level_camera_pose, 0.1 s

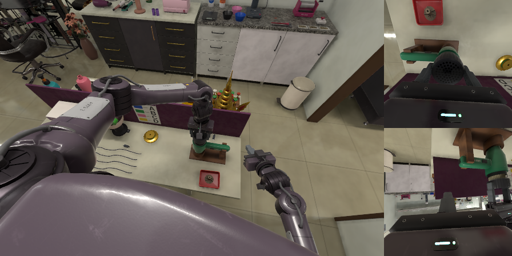R 257 649 317, -12 50 86, -99 0 -14, 0. L 40 683 402, 0 100 0, -98 0 22, 73. Base. Camera 883, 0 84 55, 100 0 0
R564662329488550586401500486000 L510671351500600500402500522073 B500500500

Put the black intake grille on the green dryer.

L510674351500600500402500522063
